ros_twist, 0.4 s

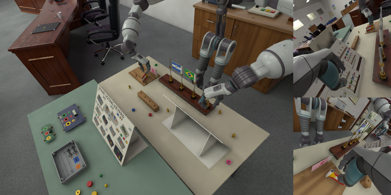R 596 -215 105, 0 0 -100, -39 92 0, 16, tips 21 40 153, 34 77 155, 9 76 154. L 596 461 240, 1 0 -100, -73 69 -1, 26, tips 21 -35 153, 34 -81 155, 9 -81 154. Base. Camera 1160 815 1017, -31 -61 -73, -80 58 -14

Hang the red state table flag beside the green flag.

right_twist: {linear: {x: -0.002, y: -0.003, z: -0.080}, angular: {x: 0.00, y: 0.00, z: 0.00}}
right_gripper: {position: 0.017}
right_thumb: {thumb_x: 0.000, thumb_y: 0.000, thumb_z: 0.000}
right_index: {index_x: 0.000, index_y: 0.000, index_z: 0.000}
right_middle: {middle_x: 0.000, middle_y: 0.000, middle_z: 0.000}
left_twist: {linear: {x: 0.000, y: 0.000, z: 0.000}, angular: {x: 0.00, y: 0.00, z: 0.00}}
left_gripper: {position: 0.026}
left_thumb: {thumb_x: 0.000, thumb_y: 0.000, thumb_z: 0.000}
left_index: {index_x: 0.000, index_y: 0.000, index_z: 0.000}
left_middle: {middle_x: 0.000, middle_y: 0.000, middle_z: 0.000}
cmd_vel: {linear: {x: 0.000, y: 0.000}, angular: {z: 0.000}}
